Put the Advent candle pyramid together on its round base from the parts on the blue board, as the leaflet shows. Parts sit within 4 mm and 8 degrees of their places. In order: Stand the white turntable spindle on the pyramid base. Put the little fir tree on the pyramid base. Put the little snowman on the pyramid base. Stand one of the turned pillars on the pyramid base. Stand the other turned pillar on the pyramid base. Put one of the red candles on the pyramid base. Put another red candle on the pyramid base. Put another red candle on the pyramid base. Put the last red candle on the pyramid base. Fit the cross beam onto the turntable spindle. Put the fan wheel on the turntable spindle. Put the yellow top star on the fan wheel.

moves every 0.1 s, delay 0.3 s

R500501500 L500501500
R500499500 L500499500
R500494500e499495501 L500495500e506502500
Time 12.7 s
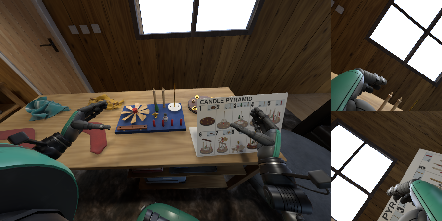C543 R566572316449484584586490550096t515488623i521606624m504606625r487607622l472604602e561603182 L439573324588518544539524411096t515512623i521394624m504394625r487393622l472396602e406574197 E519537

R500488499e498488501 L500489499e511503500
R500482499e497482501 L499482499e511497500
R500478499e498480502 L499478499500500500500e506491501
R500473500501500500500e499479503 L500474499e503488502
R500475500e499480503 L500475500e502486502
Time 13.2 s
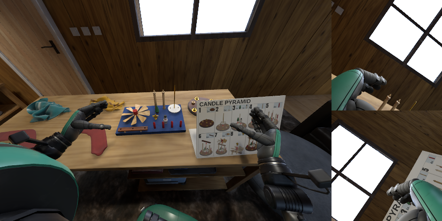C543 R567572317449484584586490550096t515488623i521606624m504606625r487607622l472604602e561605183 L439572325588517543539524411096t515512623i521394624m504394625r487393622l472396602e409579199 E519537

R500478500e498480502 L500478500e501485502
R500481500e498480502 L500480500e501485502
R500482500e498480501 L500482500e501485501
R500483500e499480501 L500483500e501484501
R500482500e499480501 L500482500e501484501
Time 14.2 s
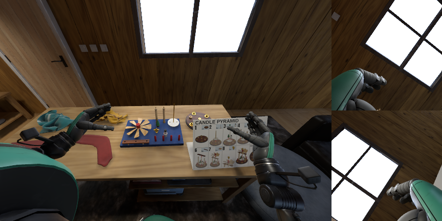C539 R569573324449483584586489550096t515488623i521606624m504606625r487607622l472604602e561608191 L442573332588517543539525411096t515512623i521394624m504394625r487393622l472396602e416591207 E519537

R500481500e498479501 L500482500e503482502
R501481500e498479501 L500481500e503482502
R501481500e498479501 L500481500e504483503
R500483500e497479501 L500482501e505484503
R500487500e498479500 L500486500e507484502
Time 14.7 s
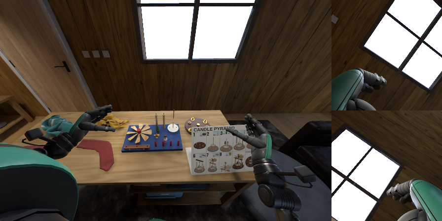C538 R570574326449484584586490550096t515488623i521606624m504606625r487607622l472604602e561609193 L443574334588517543539524411096t515512623i521394624m504394625r487393622l472396602e419595210 E519537

R500492501e498484500 L500492500e508489502
Re498493501 Le506496502
hold
hold
hold
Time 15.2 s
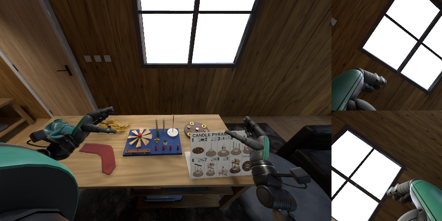C537 R570577328449484584586490550096t515488623i521606624m504606625r487607622l472604602e561608194 L443577336588517543539525411096t515512623i521394624m504394625r487393622l472396602e425598213 E519537

hold
B500500499
B502499493
B505496482
B508494468
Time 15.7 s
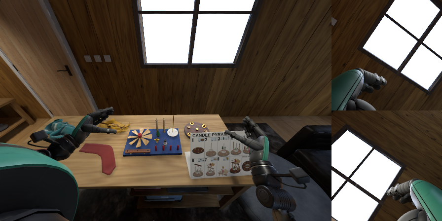C537 R570577328449484584586490550096t515488623i521606624m504606625r487607622l472604602e560609194 L443577336588517543539525411096t515512623i521394624m504394625r487393622l472396602e425598213 E519537

B510491456
B513489445
B515487436
B517486429
B518484424
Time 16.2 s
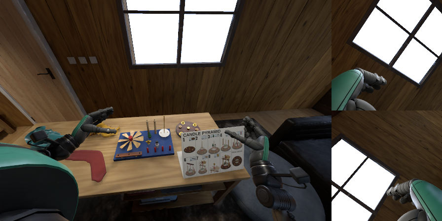C537 R570576328449484584586490550096t515488623i521606624m504606625r487607622l472604602e561609195 L443577336588517543539524411096t515512623i521394624m504394625r487393622l472396602e425598211 E519537

B519483420
B519483419
B519484420
B518485424
B516486430
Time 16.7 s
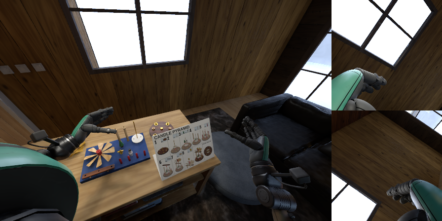C537 R570577328449484584586490550096t515488623i521606624m504606625r487607622l472604602e561608195 L443577335588517543539524411096t515512623i521394624m504394625r487393622l472396602e424598210 E519537

B515487438
B513489447
B510492458
B507495471
B504497484
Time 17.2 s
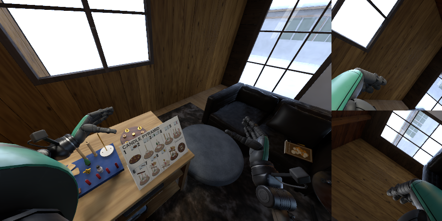C537 R570577328449484584586490550096t515488623i521606624m504606625r487607622l472604602e560608194 L443577336588518543539525411096t515512623i521394624m504394625r487393622l472396602e425598213 E519537

hold
hold
hold
hold
hold
